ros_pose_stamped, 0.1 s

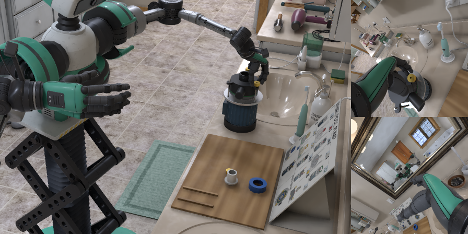R 426 -334 585, 31 95 -4, 95 -31 6, 96, tips 15 -12 123, 21 106 124, 4 106 125, -13 107 122, -28 104 102. L 461 538 227, 0 -1 -100, -33 -94 1, 31, tips 15 -24 124, 24 -70 125, 7 -70 125, -10 -41 65, -22 -39 59. Base. Camera 1015 -1106 1077, -41 75 -51, 87 50 4
right_pose: {position: {x: 0.4257, y: -0.3337, z: 0.5850}, orientation: {x: -0.570, y: -0.442, z: -0.572, w: 0.389}}
right_gripper: {position: 0.0960}
right_thumb: {thumb_x: 0.0149, thumb_y: -0.0120, thumb_z: 0.1231}
right_index: {index_x: 0.0211, index_y: 0.1056, index_z: 0.1242}
right_middle: {middle_x: 0.0039, middle_y: 0.1063, middle_z: 0.1253}
right_ring: {ring_x: -0.0125, ring_y: 0.1067, ring_z: 0.1216}
right_little: {little_x: -0.0281, little_y: 0.1044, little_z: 0.1022}
left_pose: {position: {x: 0.4613, y: 0.5380, z: 0.2266}, orientation: {x: 0.986, y: -0.167, z: -0.001, w: 0.007}}
left_gripper: {position: 0.0307}
left_thumb: {thumb_x: 0.0154, thumb_y: -0.0242, thumb_z: 0.1241}
left_index: {index_x: 0.0238, index_y: -0.0699, index_z: 0.1252}
left_middle: {middle_x: 0.0065, middle_y: -0.0699, middle_z: 0.1249}
left_ring: {ring_x: -0.0098, ring_y: -0.0409, ring_z: 0.0651}
left_little: {little_x: -0.0218, little_y: -0.0395, little_z: 0.0589}
base: {forward: 0.0000, left: 0.0000, turn_left: 0.000}

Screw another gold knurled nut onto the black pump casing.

right_pose: {position: {x: 0.4258, y: -0.3338, z: 0.5849}, orientation: {x: -0.570, y: -0.443, z: -0.572, w: 0.389}}
left_pose: {position: {x: 0.4650, y: 0.5381, z: 0.2293}, orientation: {x: 0.996, y: 0.093, z: -0.005, w: 0.000}}
left_thumb: {thumb_x: 0.0155, thumb_y: -0.0239, thumb_z: 0.1242}
left_index: {index_x: 0.0236, index_y: -0.0692, index_z: 0.1251}
left_middle: {middle_x: 0.0065, middle_y: -0.0698, middle_z: 0.1249}
left_ring: {ring_x: -0.0098, ring_y: -0.0399, ring_z: 0.0661}
left_little: {little_x: -0.0217, little_y: -0.0395, little_z: 0.0593}
